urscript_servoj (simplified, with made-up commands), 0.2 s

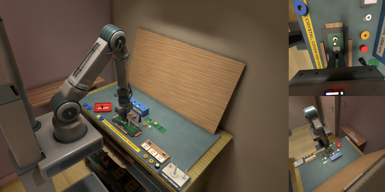R joints 7 36 11 134 -35 12 -56, 413 16 871, 1 0 -100, 100 3 1, 7. Torso joints 596. Base. Camera -179 -739 1700, 59 58 -56, 73 -68 7
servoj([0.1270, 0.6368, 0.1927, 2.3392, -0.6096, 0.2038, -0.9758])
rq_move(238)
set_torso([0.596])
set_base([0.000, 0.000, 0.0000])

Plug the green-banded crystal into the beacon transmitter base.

servoj([0.1130, 0.6505, 0.1768, 2.3368, -0.6158, 0.1891, -0.9689])
rq_move(254)
set_base([0.000, 0.000, 0.0002])
